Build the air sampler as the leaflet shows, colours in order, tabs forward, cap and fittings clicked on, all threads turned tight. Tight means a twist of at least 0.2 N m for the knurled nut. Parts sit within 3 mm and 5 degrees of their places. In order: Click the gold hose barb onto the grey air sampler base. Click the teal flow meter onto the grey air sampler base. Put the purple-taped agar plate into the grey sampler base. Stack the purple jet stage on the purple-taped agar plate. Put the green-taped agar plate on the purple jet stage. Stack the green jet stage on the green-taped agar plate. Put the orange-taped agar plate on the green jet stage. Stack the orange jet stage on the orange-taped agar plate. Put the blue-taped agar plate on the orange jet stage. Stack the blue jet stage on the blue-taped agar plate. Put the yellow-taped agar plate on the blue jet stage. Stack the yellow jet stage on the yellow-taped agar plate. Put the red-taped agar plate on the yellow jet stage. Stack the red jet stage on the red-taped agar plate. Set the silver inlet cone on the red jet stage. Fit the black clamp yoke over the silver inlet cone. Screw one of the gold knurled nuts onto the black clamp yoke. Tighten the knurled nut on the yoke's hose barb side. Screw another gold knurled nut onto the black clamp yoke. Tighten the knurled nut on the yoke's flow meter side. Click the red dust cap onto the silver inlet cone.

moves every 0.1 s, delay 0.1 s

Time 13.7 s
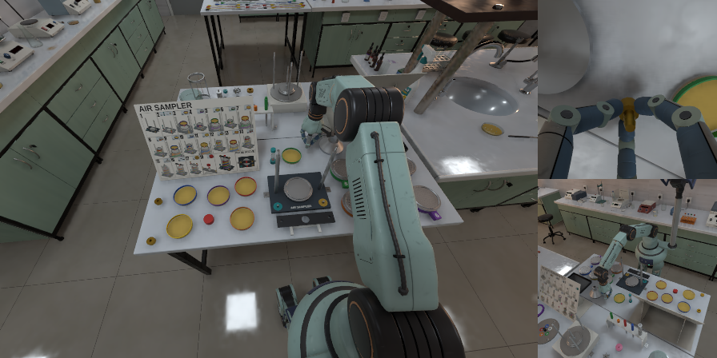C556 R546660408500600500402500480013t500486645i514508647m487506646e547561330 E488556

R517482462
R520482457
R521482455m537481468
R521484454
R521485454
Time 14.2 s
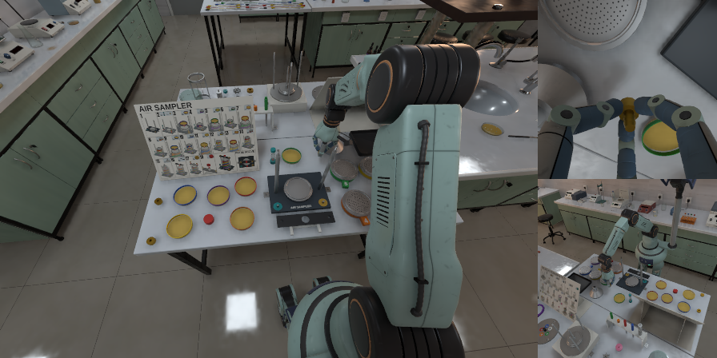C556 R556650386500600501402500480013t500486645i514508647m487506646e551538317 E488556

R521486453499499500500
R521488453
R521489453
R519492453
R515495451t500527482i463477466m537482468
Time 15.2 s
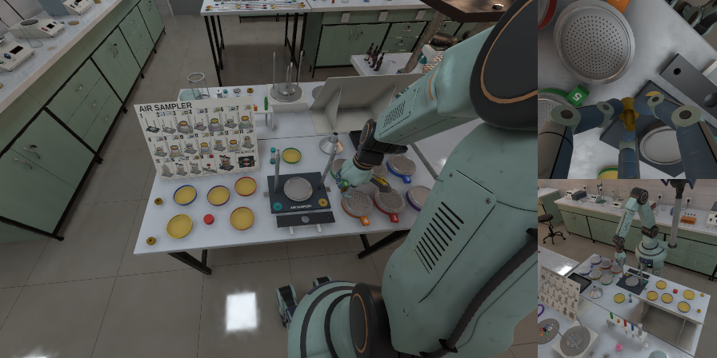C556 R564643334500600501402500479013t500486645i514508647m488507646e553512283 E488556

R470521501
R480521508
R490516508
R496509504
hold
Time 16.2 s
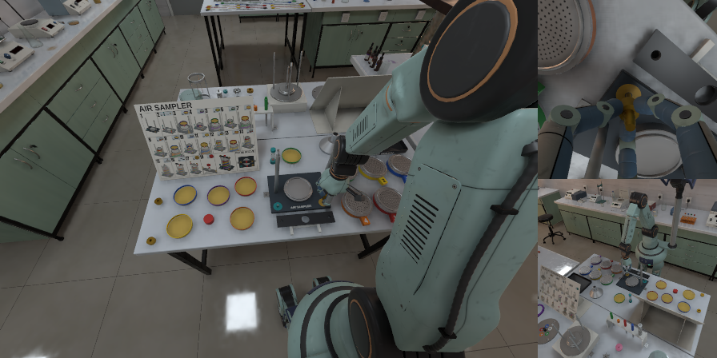C556 R552655335500600500402500480013t500486645i514507647m488507646e549516291 E488556

R499511500
R500510500
R500509500
R500508501
R500507500
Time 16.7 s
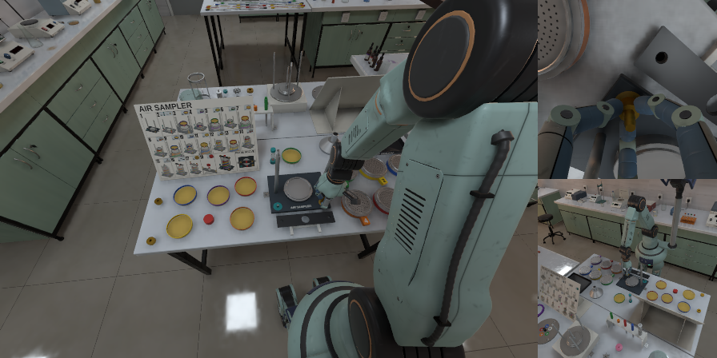C556 R552661335500600500402500480013t500486645i515508647m488507646e549520297 E488556

R499509500
R499511500
Rt500528481i462479467m535479468
hold
R499506500
R500503500
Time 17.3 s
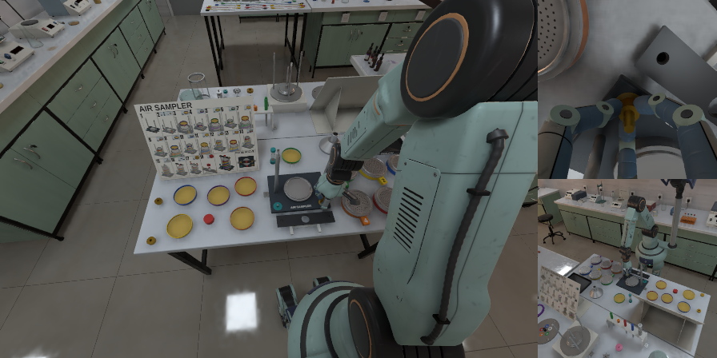C556 R552661336500600500402500480013t500486645i515507646m488506645e549520298 E488556

R500500500
R499498500
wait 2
Rt500522487i469484478m528484478
Rt500508496i488494494m511494494
Rt500499500i501500500m499500500
R500499500t500497500i502501500m498501500
Rt500496500i504503500m496502500
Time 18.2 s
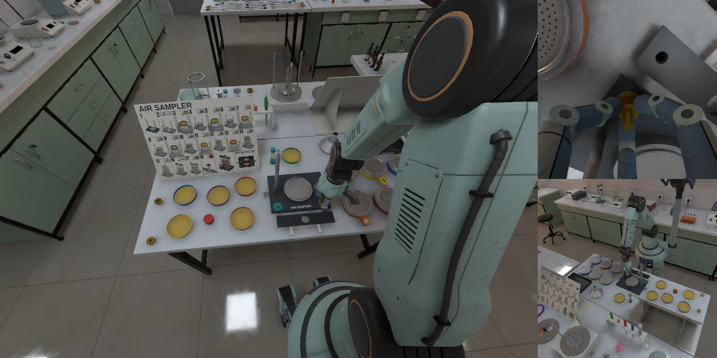C556 R552661335500600500402500480016t500484646i516507646m487507646e549520297 E488556

Rt500494500i504504500m493504500
Rt500494500m493504500
Rt500496501i501502500m496503501
R500498500
R500489500
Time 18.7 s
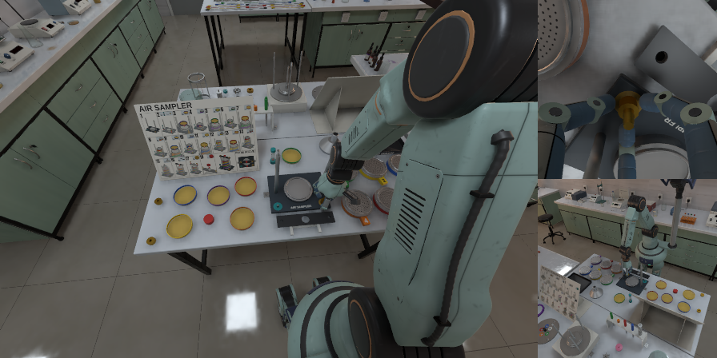C556 R552661335500600500402500480030t500477646i521511647m480511646e549520297 E488556

R499479500
R496473498
R491472495
R479471493
R467471494
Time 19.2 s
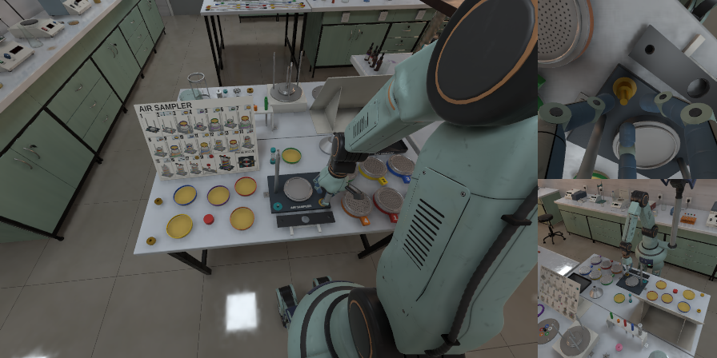C556 R550650334500600500402500480031t500476647i520512647m480512647e548514287 E488556

R461474504
R461477518
R466482533499500501500
R472488542
R477492546
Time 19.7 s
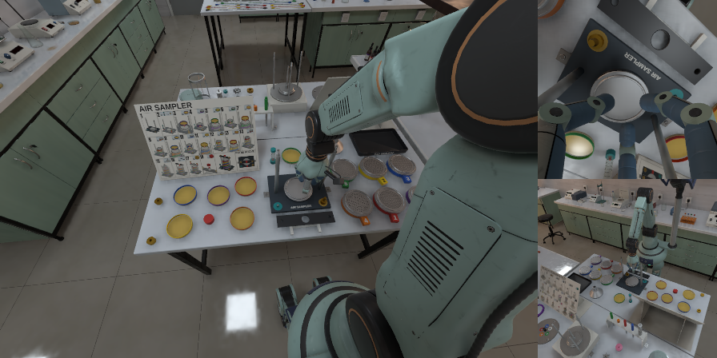C556 R531636341501600500402501480031t500476647i520512647m480512647e543511281 E488556

R479492548t500499500i501501500m499501500
R479492548
R478493548
R476495546
R473498544
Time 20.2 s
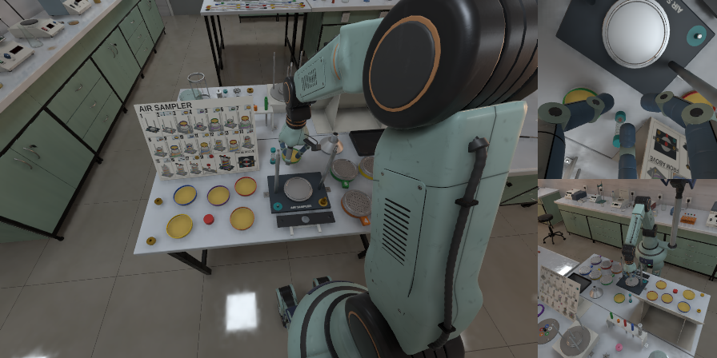C556 R519631367501600499402500480033t500476647i521512647m479512647e537521297 E488556

R473506539
R476514534
R483517523
R491516512
R498510504
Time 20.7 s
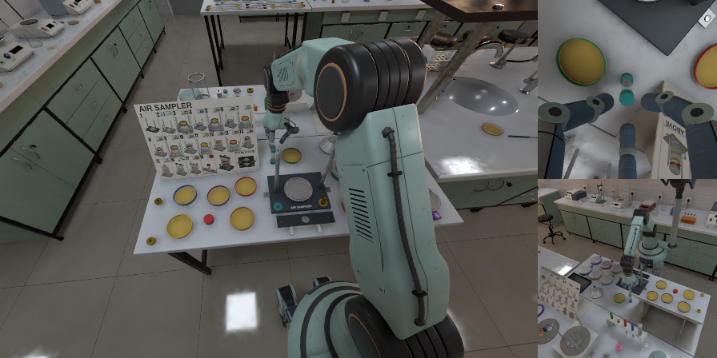C556 R506635386501600499402500480033t500475647i521512647m479512647e530536311 E488556

R500503501
hold
hold
R500509500
R501519500t500505500i496497500m505497500
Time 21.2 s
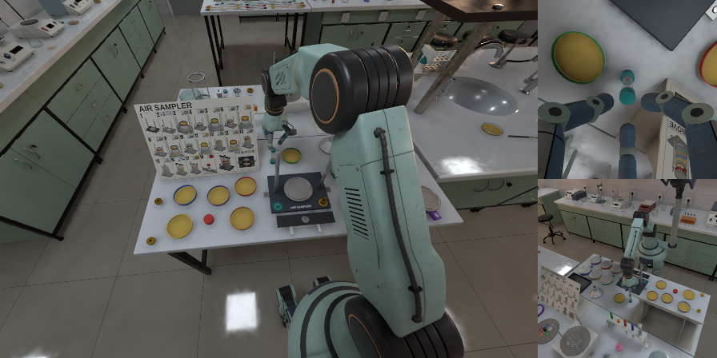C556 R505638388500600500402500480033t500475647i521512647m479512647e529537313 E488556

R501521500
R500517500t500505500i496497500
R500509499t500505500i495498500m505497500
Rt500505500i495498500m505497500
R500500500t500505500i495498500m505497500
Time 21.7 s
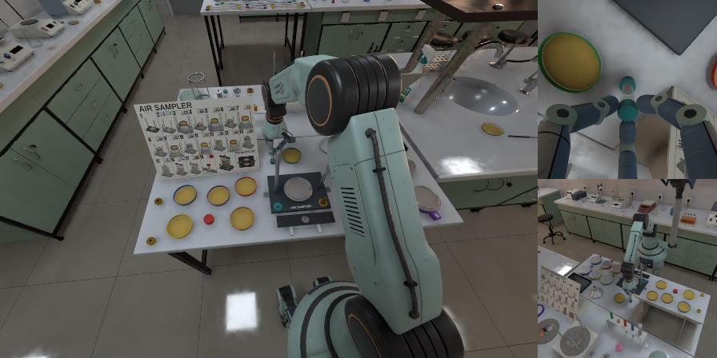C556 R505647387500600500402500480021t500482647i516509647m484509647e528541315 E488556

Rt500506497i493496496m508495495
Rt500517490i478487485m523487484
Rt500528481i467480471m534480470
R500498500t500530479i464479468m537479467
R501489499t500529480m536480468
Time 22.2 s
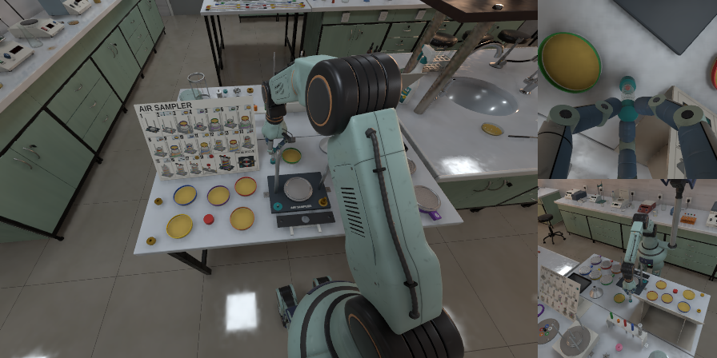C556 R505647387500600500402500480015t500485646i514508646m487507646e528541315 E488556

R503479496t500528481
R511473484
R519472471
R524477462
R527482458
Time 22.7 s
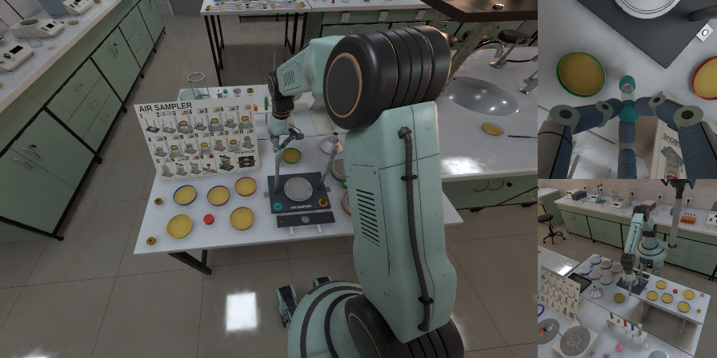C556 R511635379500600501402500480015t500486645i514509646m486507646e532531307 E488556

R526485455
R525487453
R521490451
R517492450
R509493448
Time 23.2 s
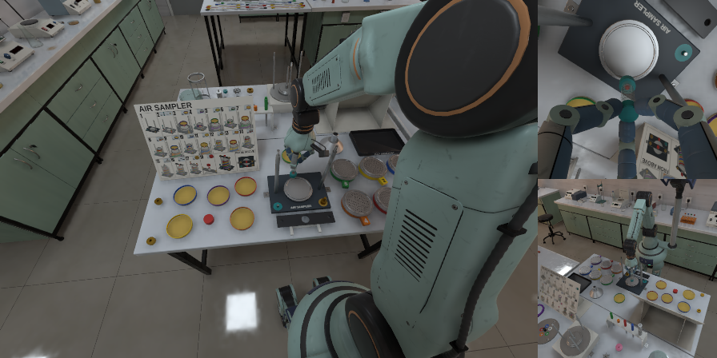C556 R524627353500600501402500480015t500486645i514509646m486507646e540514286 E488556

R500496448
R485501452t500527482m537481468
R472506461
R464514480
R463521497
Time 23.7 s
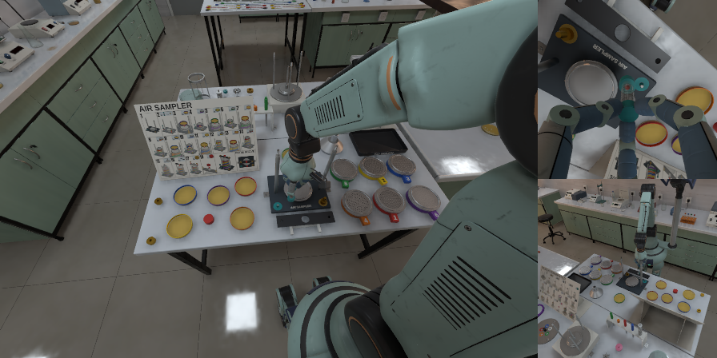C556 R517628329501600501402501480015t500486645i514509646m487508646e543507269 E488556

R475522506
R488518507
R497510504
hold
hold
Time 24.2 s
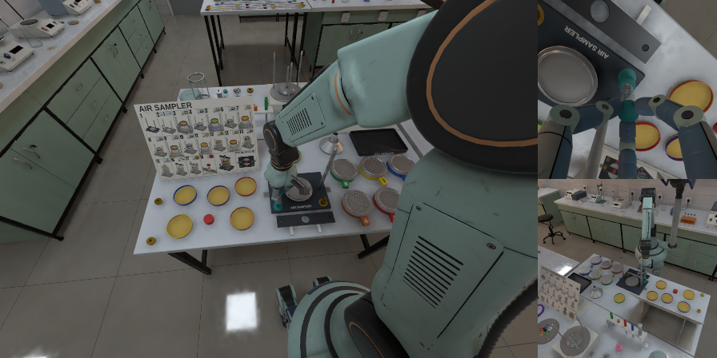C556 R508636331501600500402500480015t500486645i514509646m487508646e537511278 E488556

hold
R499507501
R499513501
R500513501
R500510500
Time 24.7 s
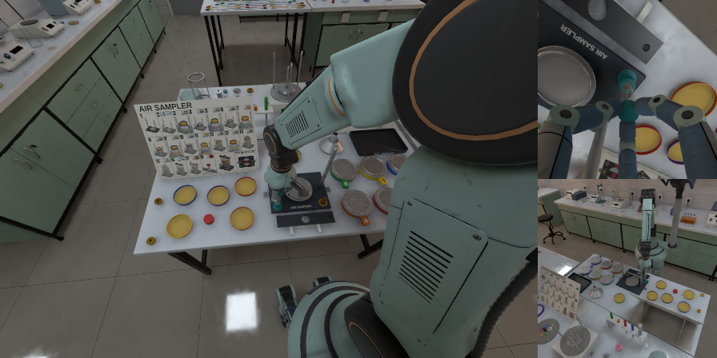C556 R508640331500600500402500480015t500486645i514509646m487508646e536512280 E488556

R500508500
R500508500
R500507500i465478469m537481468
R500507500
R500509500
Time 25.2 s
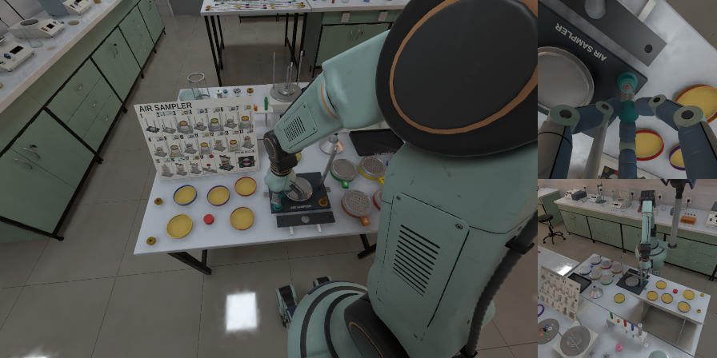C556 R508644331500600500402500480015t500486645i514509645m487508646e534513283 E488556

R500511500
Rt500528482i465479470m535479469
hold
R500507500
R500503500
R499501500
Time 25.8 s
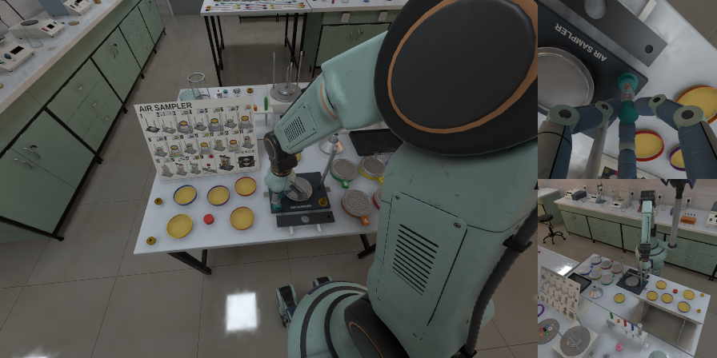C556 R508644331500600500402500480015t500486645i514508645m487507646e534513283 E488556

R499499500
R499498500
hold
hold
R499498500
R499497500
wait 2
Rt500516492i480489488m520489487
Rt500501500i499500500m501500500
R500497500t500498500i502501500m498501500
Rt500496500i503502500m497502500
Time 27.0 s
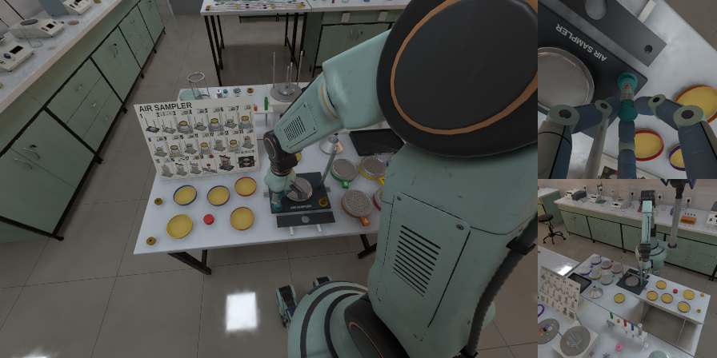C556 R508643331500600500402500480018t500483646i515508646m485508647e534513282 E488556

Rt500496499i503502499m497502499
hold
Ri502501500m497502500
Rt500498501
R499495499i502501501m498502501
